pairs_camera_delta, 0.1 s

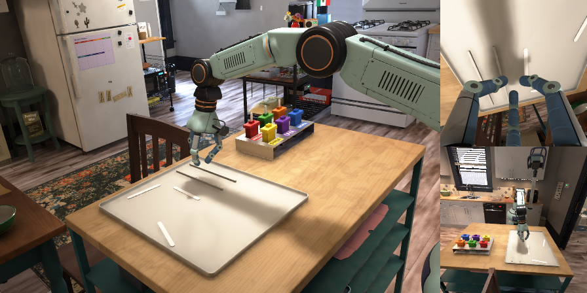R -57 36 1101, -11 93 36, -98 -4 -19, 24, tips 0 -20 146, 17 10 147, -17 10 147. Base. Camera 574, -6 -91 -40

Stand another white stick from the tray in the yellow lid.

position x=-14 y=+27 z=-19 rotation rx=+1.9 ry=-16.2 rz=-12.0 grip=+1 index index_x=+0 index_y=+0 index_z=+0 middle middle_x=+0 middle_y=+1 middle_z=+0 | base forward=+0 left=+0 turn_left=+0.0
